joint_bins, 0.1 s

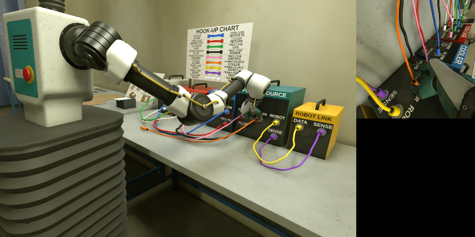R joints 45 34 68 49 -75 -110, 645 -497 118, 63 -41 -66, 23 91 -34, 3, tips 15 34 123, 16 60 125, 7 45 63, -10 43 56, -22 42 50. Torso joints 319. Base. Camera -342 -666 377, 82 50 -28, 53 -85 3

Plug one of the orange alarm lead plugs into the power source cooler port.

132 127 122 127 128 125 0 128 128 128 128 128 128 128 128 128 128 128 128 128 128 128 128 128 128 128
